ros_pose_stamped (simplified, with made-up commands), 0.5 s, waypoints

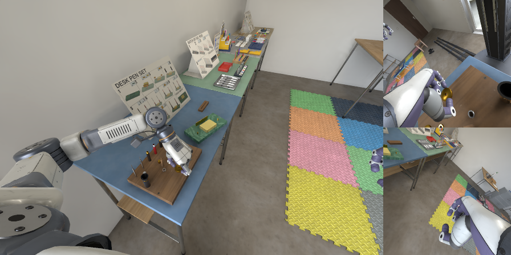R 470 -300 1011, 0 1 -100, 100 1 0, 11, tips 18 28 107, 18 66 108, 6 43 74, -10 41 66, -21 39 59. L 412 201 832, 0 0 -100, 28 96 0, 17, tips 17 -24 107, 17 -68 108, 7 -45 63, -10 -42 56, -22 -42 51. Head 22 42. Camera 127 32 1349, 68 28 -67, 38 -92 0
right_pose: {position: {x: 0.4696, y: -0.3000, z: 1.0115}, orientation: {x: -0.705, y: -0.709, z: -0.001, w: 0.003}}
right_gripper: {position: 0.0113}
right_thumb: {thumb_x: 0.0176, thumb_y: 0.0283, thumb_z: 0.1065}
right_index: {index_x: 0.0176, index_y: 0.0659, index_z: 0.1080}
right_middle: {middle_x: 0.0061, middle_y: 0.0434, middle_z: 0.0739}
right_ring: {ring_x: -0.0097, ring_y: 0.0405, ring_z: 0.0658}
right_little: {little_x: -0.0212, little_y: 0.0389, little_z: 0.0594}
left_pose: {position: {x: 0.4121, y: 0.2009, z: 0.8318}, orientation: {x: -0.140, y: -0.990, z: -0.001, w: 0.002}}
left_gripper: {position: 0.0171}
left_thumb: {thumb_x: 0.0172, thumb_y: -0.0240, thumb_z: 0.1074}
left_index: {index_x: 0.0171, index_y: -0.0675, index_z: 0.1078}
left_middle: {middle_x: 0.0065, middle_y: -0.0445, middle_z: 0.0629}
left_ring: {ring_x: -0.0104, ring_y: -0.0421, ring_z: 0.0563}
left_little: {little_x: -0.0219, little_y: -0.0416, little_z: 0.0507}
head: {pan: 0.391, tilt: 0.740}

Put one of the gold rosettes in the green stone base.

right_pose: {position: {x: 0.4696, y: -0.3001, z: 1.0117}, orientation: {x: -0.706, y: -0.709, z: -0.001, w: 0.003}}
right_gripper: {position: 0.0118}
right_thumb: {thumb_x: 0.0177, thumb_y: 0.0283, thumb_z: 0.1066}
right_index: {index_x: 0.0175, index_y: 0.0660, index_z: 0.1080}
right_middle: {middle_x: 0.0061, middle_y: 0.0435, middle_z: 0.0741}
right_ring: {ring_x: -0.0097, ring_y: 0.0405, ring_z: 0.0656}
right_little: {little_x: -0.0207, little_y: 0.0391, little_z: 0.0589}
left_pose: {position: {x: 0.5106, y: 0.1875, z: 0.8331}, orientation: {x: 0.155, y: -0.988, z: -0.001, w: 0.001}}
left_gripper: {position: 0.0016}
left_thumb: {thumb_x: 0.0179, thumb_y: -0.0361, thumb_z: 0.1028}
left_index: {index_x: 0.0191, index_y: -0.0559, index_z: 0.1028}
left_middle: {middle_x: 0.0066, middle_y: -0.0445, middle_z: 0.0628}
left_ring: {ring_x: -0.0106, ring_y: -0.0422, ring_z: 0.0563}
left_little: {little_x: -0.0215, little_y: -0.0417, little_z: 0.0505}
head: {pan: 0.390, tilt: 0.740}
